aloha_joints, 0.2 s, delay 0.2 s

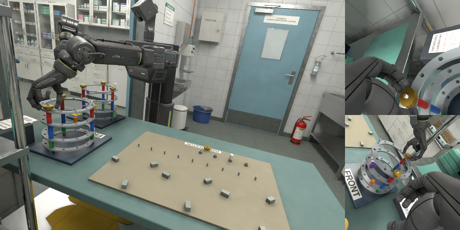R joints 95 19 -79 85 83 -68 17, 558 54 259, 0 0 -100, 62 78 0, 30, tips 13 18 105, 20 61 105, 5 61 105, -8 34 55, -18 33 50. L joints 94 33 -94 40 106 -56 -20, 723 296 182, 0 0 -100, -92 40 0, 33, tips 13 -16 104, 20 -62 105, 5 -62 105, -8 -34 53, -18 -33 49. Torso joints 738. Base. Camera 925 946 400, -74 -58 -33, -65 75 13
[1.639, 0.577, -1.648, 0.705, 1.849, -0.970, -0.352, 0.41, 0.013, -0.016, 0.104, 0.020, -0.062, 0.105, 0.005, -0.062, 0.105, -0.008, -0.034, 0.053, -0.018, -0.033, 0.049, 1.659, 0.325, -1.377, 1.491, 1.452, -1.179, 0.299, 0.37, 0.013, 0.018, 0.105, 0.020, 0.061, 0.105, 0.005, 0.061, 0.105, -0.008, 0.034, 0.055, -0.018, 0.033, 0.050, 0.738, 0.000, 0.000, 0.000]

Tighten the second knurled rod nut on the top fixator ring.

[1.809, 0.551, -2.010, 0.960, 1.456, -0.947, 0.819, 0.34, 0.013, -0.020, 0.104, 0.020, -0.059, 0.105, 0.005, -0.058, 0.105, -0.008, -0.034, 0.055, -0.018, -0.033, 0.050, 1.660, 0.325, -1.376, 1.489, 1.453, -1.180, 0.297, 0.37, 0.013, 0.018, 0.105, 0.020, 0.060, 0.105, 0.005, 0.061, 0.105, -0.008, 0.034, 0.054, -0.017, 0.033, 0.050, 0.738, 0.000, 0.000, 0.000]
